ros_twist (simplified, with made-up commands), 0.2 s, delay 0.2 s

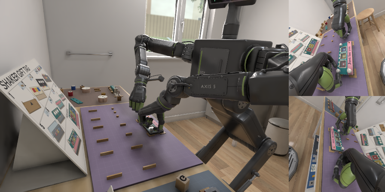R 380 -129 6, 2 -1 -100, 50 86 0, 2, tips 18 34 106, 18 57 107, 7 44 72, -10 40 65, -21 39 58. L 416 62 24, 1 1 -100, -49 87 0, 9, tips 17 -30 107, 17 -64 108, 6 -44 69, -10 -41 61, -22 -40 55. Base. Camera 683 567 345, -40 -86 -31, -91 40 5

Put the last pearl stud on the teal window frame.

right_twist: {linear: {x: -0.002, y: 0.003, z: 0.024}, angular: {x: 0.00, y: 0.00, z: 0.00}}
right_gripper: {position: 0.000}
right_thumb: {thumb_x: 0.000, thumb_y: 0.004, thumb_z: 0.001}
right_index: {index_x: 0.000, index_y: 0.004, index_z: 0.003}
right_middle: {middle_x: 0.000, middle_y: 0.000, middle_z: -0.005}
right_ring: {ring_x: 0.000, ring_y: 0.000, ring_z: -0.006}
right_little: {little_x: -0.002, little_y: 0.000, little_z: -0.007}
left_twist: {linear: {x: 0.001, y: -0.001, z: 0.022}, angular: {x: 0.00, y: 0.00, z: 0.00}}
left_gripper: {position: 0.010}
left_thumb: {thumb_x: 0.000, thumb_y: 0.000, thumb_z: 0.000}
left_index: {index_x: 0.000, index_y: 0.000, index_z: 0.000}
left_middle: {middle_x: 0.000, middle_y: 0.000, middle_z: 0.000}
left_ring: {ring_x: 0.000, ring_y: 0.001, ring_z: 0.005}
left_little: {little_x: 0.000, little_y: 0.000, little_z: 0.000}
cmd_vel: {linear: {x: 0.000, y: 0.000}, angular: {z: 0.00}}
